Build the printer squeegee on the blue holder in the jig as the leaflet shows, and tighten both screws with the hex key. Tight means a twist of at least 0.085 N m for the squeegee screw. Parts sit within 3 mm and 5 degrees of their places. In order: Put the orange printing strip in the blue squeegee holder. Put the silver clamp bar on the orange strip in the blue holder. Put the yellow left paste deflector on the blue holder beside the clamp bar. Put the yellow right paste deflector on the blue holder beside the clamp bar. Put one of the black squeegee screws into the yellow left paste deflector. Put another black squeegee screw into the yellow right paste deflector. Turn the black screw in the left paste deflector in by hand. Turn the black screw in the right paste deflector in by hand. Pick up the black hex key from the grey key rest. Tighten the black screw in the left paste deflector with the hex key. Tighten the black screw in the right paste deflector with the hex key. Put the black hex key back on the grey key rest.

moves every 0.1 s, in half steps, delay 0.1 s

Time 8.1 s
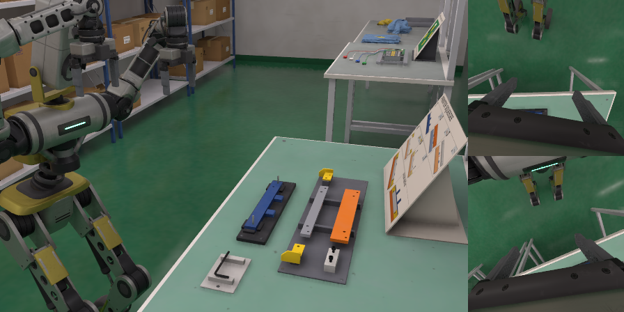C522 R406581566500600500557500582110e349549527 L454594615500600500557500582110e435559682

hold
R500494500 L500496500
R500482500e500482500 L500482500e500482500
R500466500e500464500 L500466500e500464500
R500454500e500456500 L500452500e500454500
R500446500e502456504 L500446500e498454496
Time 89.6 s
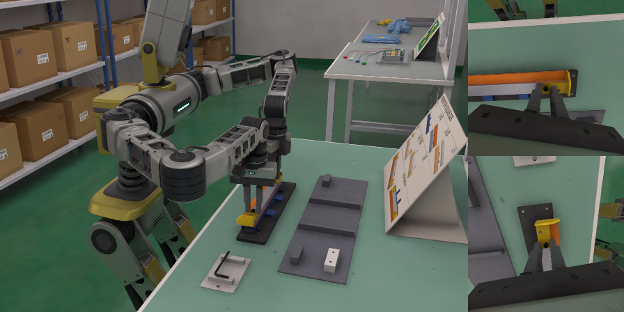C522 R507650523500600500403500523017e471596461 L524650571500600500558500581017e536580640

R500500500500450500500 L500500500500452500500
R500500500500406500500 L500500500500406500500
R500500500500386500500 L500500500501384498500e498488499
R500500500500382500500 L500498500501380498500
R500500500500380500500e502490501 L500498500500380500500
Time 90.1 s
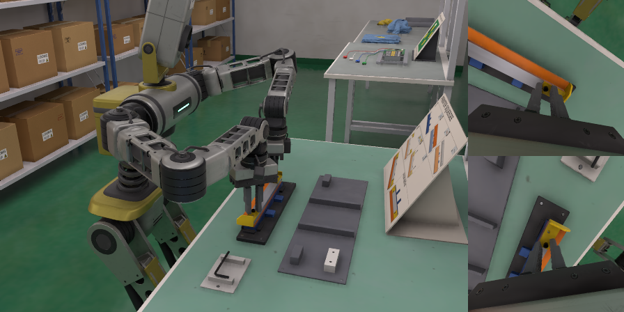C522 R507650523500600500410500456017e471597461 L524650571500600501494499600017e536580640

R500500500500380500500 L500500500500380500500
R500498500500380500500 L500500500500380500500e498488499
R500500500500380500500 L500500500500380500500
R500500500500380500500 L500500500498380499500
R500500500500380500500 L500502500500380500500e497486498
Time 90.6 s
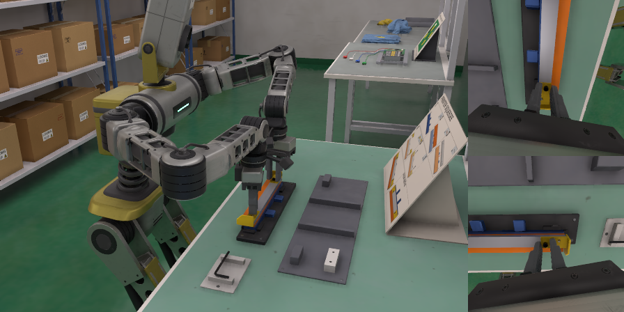C522 R507650523500600500499500400017e471595461 L524650571500600500408499539017e535577640

R500500500500380500500 L500500500500380500500
R500500500500382500500 L500498500501380498500
R500500500502382501500 L500500500500382500500
R500500500502380501500 L500500500500382500500
R501500498500380500500e500494500 L500500500500380500500e496484495
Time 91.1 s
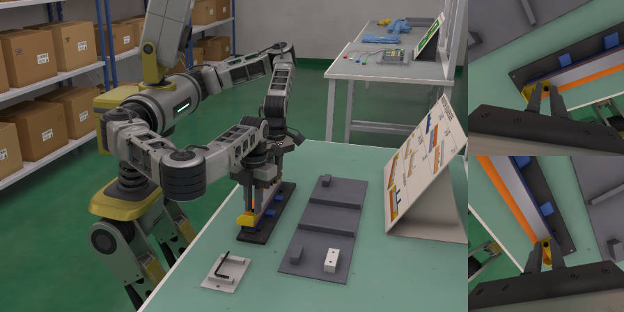C522 R507650523500600500589500454017e471596461 L524650571500600500424500435017e534574639

R500500500500380500500 L500500500500380500500
R500500500500380500500 L500500500500380500500
R500500500500380500500 L500500500500380500500
R500500500500382500500 L500500500501380498500e494480491
R500500500500382500500 L500500500500380500500
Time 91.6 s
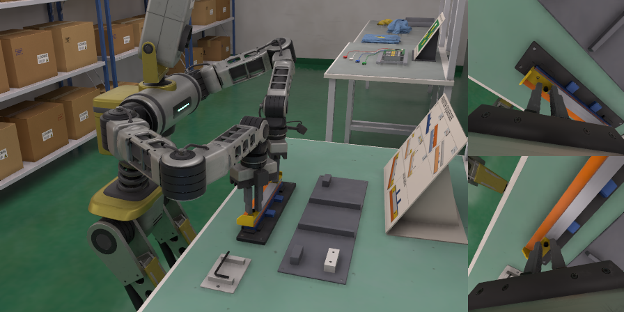C522 R507650523500600500581500559017e471596461 L524650571500600500524500403017e534571638

R500500500500380500500e500492500 L500500500500380500500
R500500500500388500500 L500500500500388500500
R500498500500430500500 L500500500500430500500
R500498500499474502490 L500500500500474500490
R500500500
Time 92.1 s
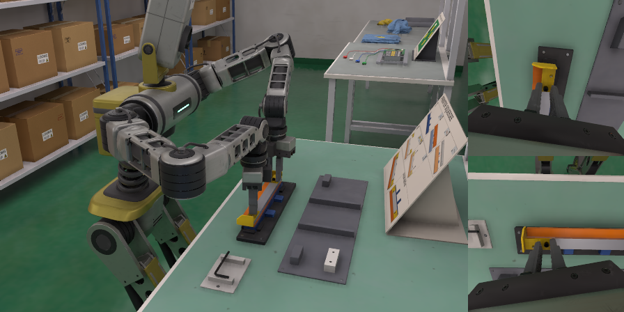C522 R507649523500600500508500600014e471595461 L524650571500600500590500456012e532567637

L500500500
hold
R501500498500508500497 L500500500500508500497
R501500498500550500497 L500500500500550500497e502500501
R501500498500594500497 L500500500500594500497
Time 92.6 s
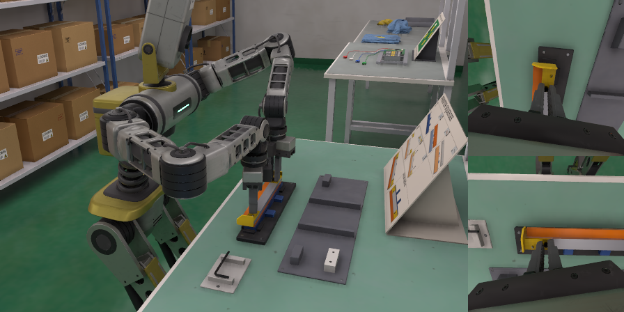C522 R507649523500600500513500599009e471595461 L524650571500600500587500451009e532567637

R501500498498616499497 L500500500500616500497
R501500498498622499497 L500500500502618501497
R501500498498622499497 L500500500500620500497
R500500497500622500497 L500500500500620500500e503512502
R500500497500620500497 L500500500500620500497
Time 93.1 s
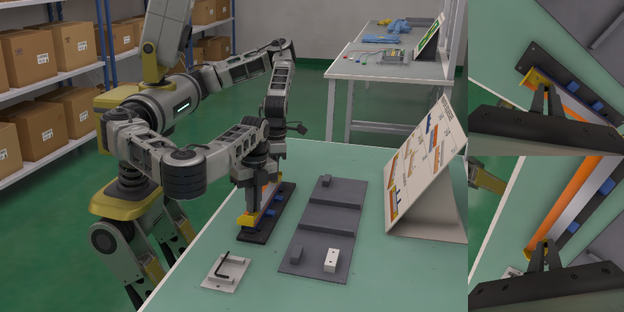C522 R507650523500600500593500537009e471595461 L524650571500600500499500400009e534571638

R498500499498620499497 L500500500500620500497
R498500499498620499497e500496500 L500500500500620500497
R498500499498620499500 L500500500500618500497
R498500499500620500500 L500500500500618500500e502508504
R498500499500620500500 L502500501500620500500
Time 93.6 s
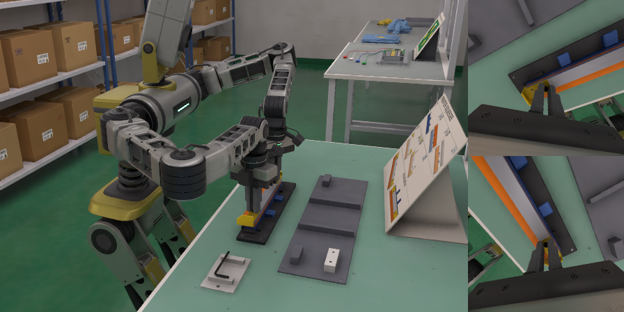C522 R507650523501600500574500433009e471596461 L524650571500600500410500456009e535575639

R498500499500620500500 L502500501500620500500
R498502499499618502500e502498501 L502500501500620500500e501506506
R498502499499618502497 L500500500500620500500
R498502499499620502500 L500500500500620500500
R498502499500620500497 L502500501500620500500
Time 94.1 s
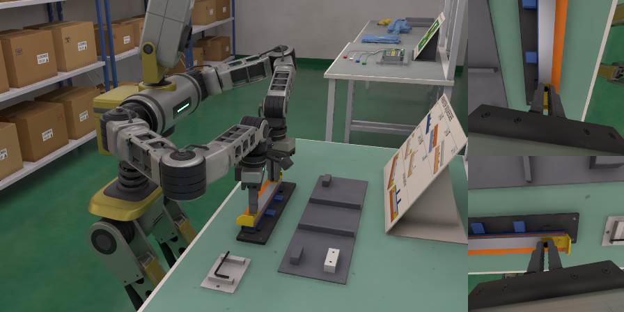C522 R507650523500600500474500404009e471596461 L524650571500600500420500561009e535577639

R498502499500620500497 L502500501500620500500e500504503
R498502499499620502500 L502500501500618500500
R498502499499620502500e503494502 L502500501500618500500
R500502500499620502500 L502500501500620500500
R500502500500612500500 L500500500501612498500
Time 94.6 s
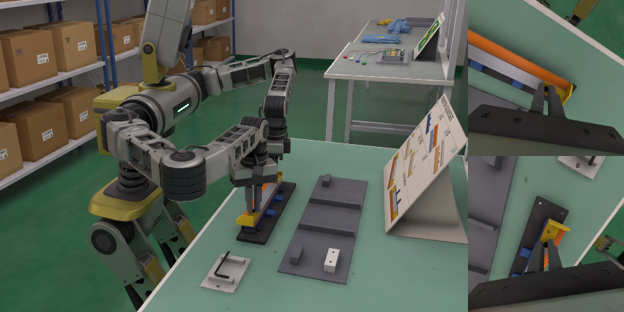C522 R507650523500600500402500481009e471596461 L524650571499600500518500598009e536580640

R500502500500570500500 L500500500501570498500
R500500500500526500500 L500500500500526500500
hold
hold
R500500500500498500510 L500500500500500500510
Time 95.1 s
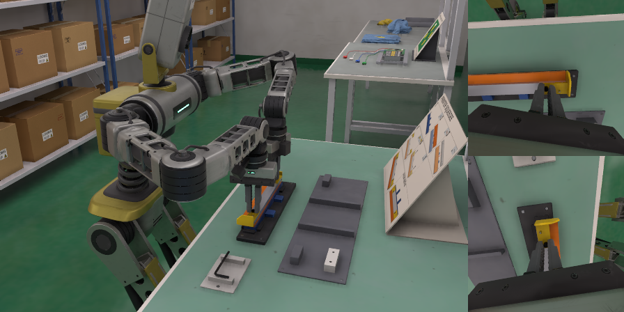C522 R507650523500600500403500523009e471596461 L524650571500600500558500582009e536581640

R500500500500500500507 L500500500500500500507
R500500500500500500500
hold
R500498500 L500498500e500492497
R501486498 L500486500
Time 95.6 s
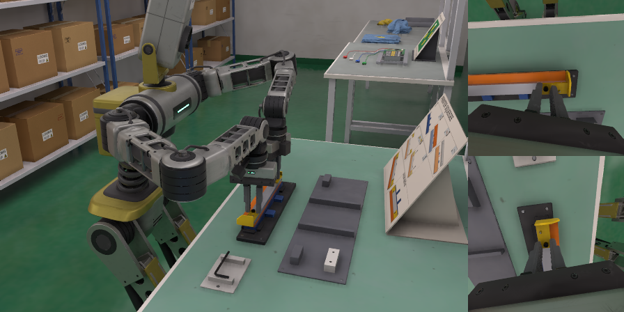C522 R507650523500600500403500523016e471596461 L524650571500600500558500582016e536581640

R499472494 L501470498499496502500
R490458477500502500500 L499450494492476504500
R480452457500502500504 L498434489485454506500
R470468433500504500500 L496434482483428512500
R464490415500506500500 L497444480482410517503e486478525
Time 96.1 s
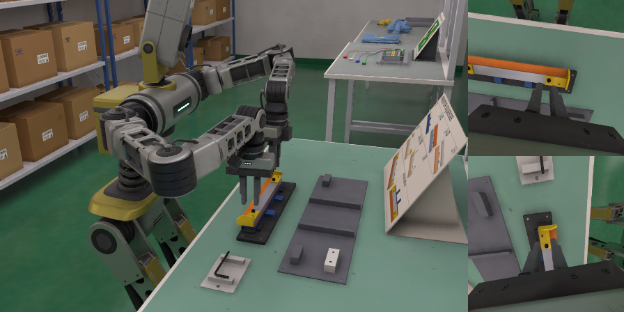C522 R504641517500600500403500524020e466592458 L524638569497600492536508593016e534577644

R462508404500506500500 L499454482484402521500e486478525
R459514404499506502506 L498460483486400525500e488484523
R462516411499506502500 L498464483488402529500e489488522
R466518422 L500466483489404532504e489490522
R470520433500504500500 L500466483491404536500e490490520
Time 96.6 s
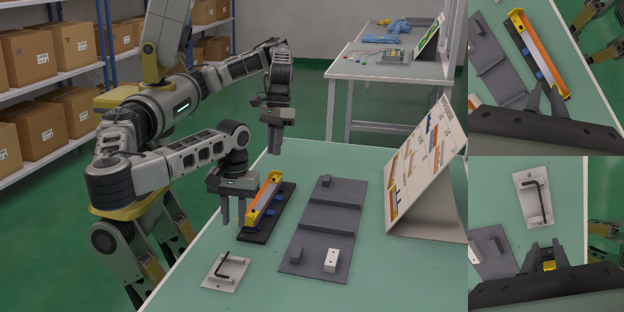C522 R494643493500600500404500530026e440594448 L523626564491596474447517583023e531572650

R476520442500506500500 L498466483492404541500e490490520
R484522458499506502500 L498468483492406544500e488490519
R489522474499504502500 L499470484494408545503e488490519
R494514488 L499468484496410549500e488490516
L498468483496412555500e488490516
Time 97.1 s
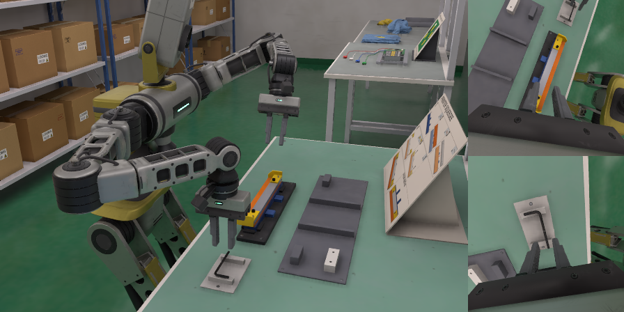C522 R489649481500600500406500533026e425595448 L523618560485589456401488511026e528569655

L498468483497414558500e488490516
L499468484498416559503e488488516
L499468484499420562500e489490514
L499468484500424563500e489490512
L498470486500438557500e490492510
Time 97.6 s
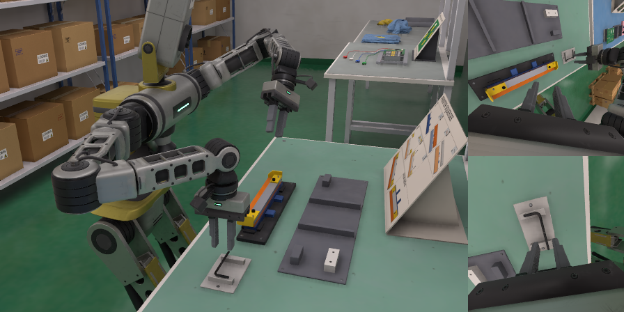C522 R488649481500600500406500533026e425595448 L522609555479578441441441445029e525566659

L498474489496454545500
L500484493496474525500
L500494497
hold
hold
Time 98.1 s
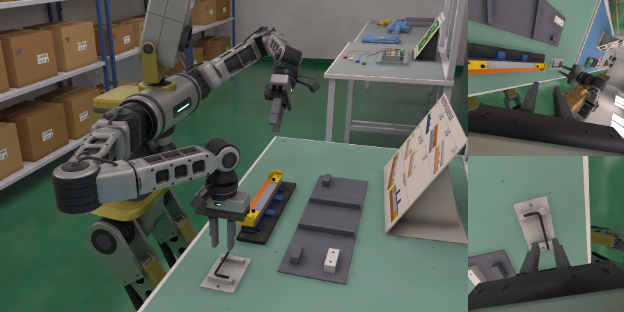C522 R488649481500600500406500533026e425595448 L522604553477571433477429433029e523565661

R501512498
R502524497
R502534497
R500534497501500498500
R498532499
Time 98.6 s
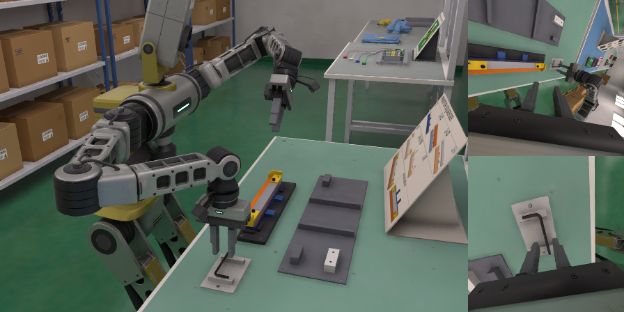C522 R489654480499600500406500533026e425596448 L522604553477571433476429433029e523565661

R500526500
R500516500
hold
hold
R500498500500500500474
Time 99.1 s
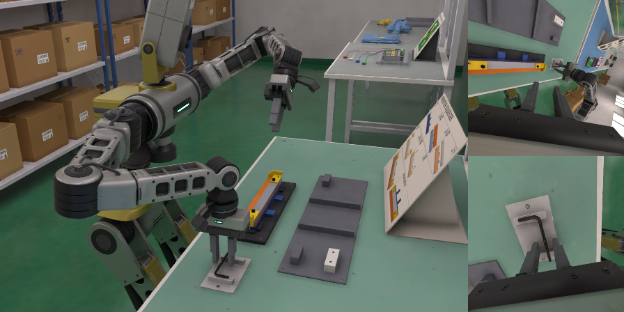C522 R489659480500600500406500533026e424597448 L522604553477571433476429433029e523565661

hold
hold
hold
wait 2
R500486500
R503470502500498500500
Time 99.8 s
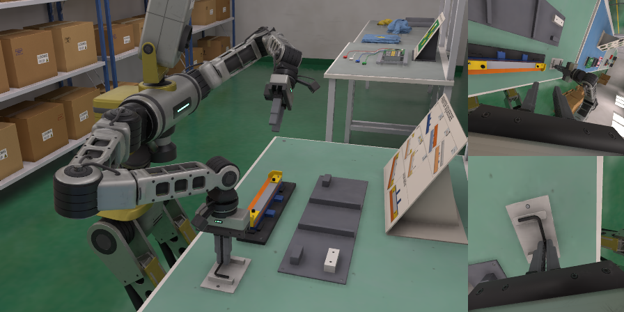C522 R489658480500600500406500533005e424597448 L522604553477571433476429433029e523565661

R508452513504480498500
R514440528509456494500
R521442546514434491500
R527450558517416488500
R529458562518410483500e531492498
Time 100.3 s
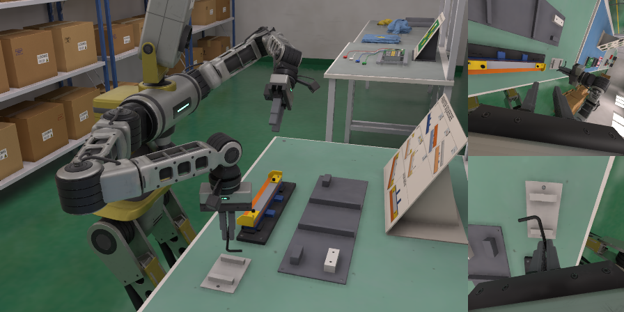C522 R492645488504600509400504496005e427595447 L522604553477571433476429433029e523565661

R529464562518408479500e528492499
R529470562518410473500e526496502
R529474562516410469500e526500502
R529474562514412465500e529502502
R529474562512414464500e532502504
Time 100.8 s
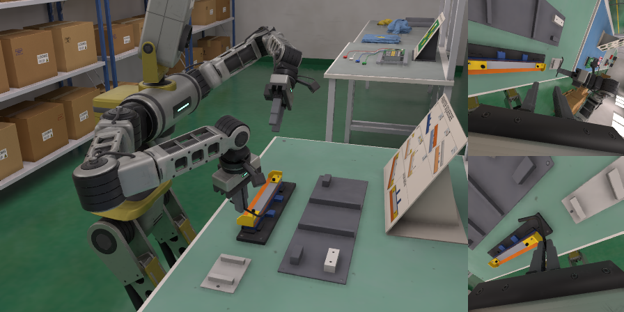C522 R500636504510595529440529426005e435594448 L522604553477571433476429433029e523565661

R530472563510414460500
R530472563509416454500
R529472562509418452500
R529472562508418449500
R529472562506422445500
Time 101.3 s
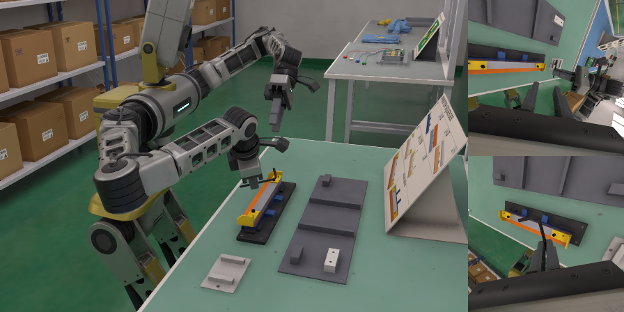C522 R508628521517586547523543413005e444595449 L522604553477571433476429433029e523565661

R529472562506424442500
R527470560503426440500
R527472558503430440500
R522478547502444447500e528510513
R518484533501458458500
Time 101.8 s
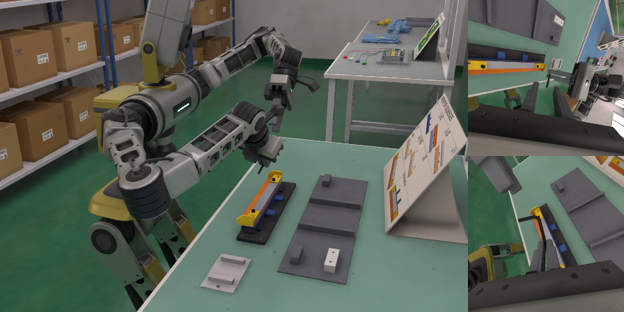C522 R516621537522574564588513454005e454600452 L522604553477571433476429433029e523565661

R507490518500478477500
hold
R500498500
R500500500500500500500
hold
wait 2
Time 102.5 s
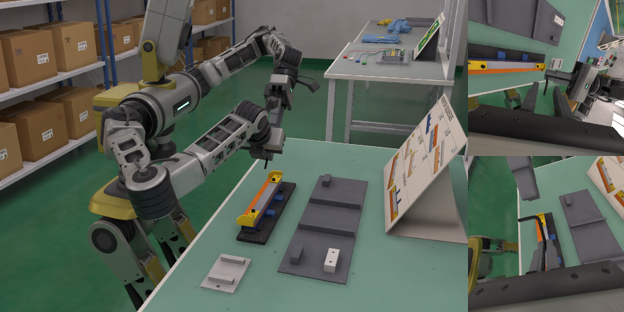C522 R517619540524571567594500466005e457601453 L522604553477571433476429433029e524564661

L497508490500500503500
L496516482
R501500498 L494522475499500502500
L490524473
L490526473499500502500
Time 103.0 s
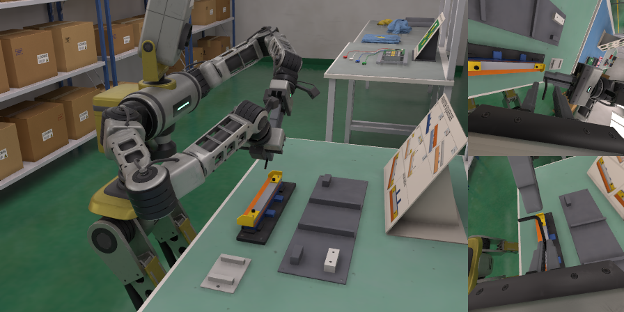C522 R517619540524571567594500466005e457601453 L521608549476570433477429434029e525565658

L491526476
L493522480
L493518482
hold
hold
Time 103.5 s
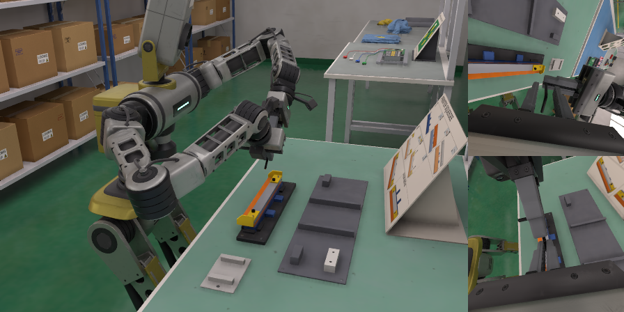C522 R517619540524571567594500466005e457601453 L518614543475570433478428434029e528565652

L500500500
L500500500500500500471
hold
hold
hold
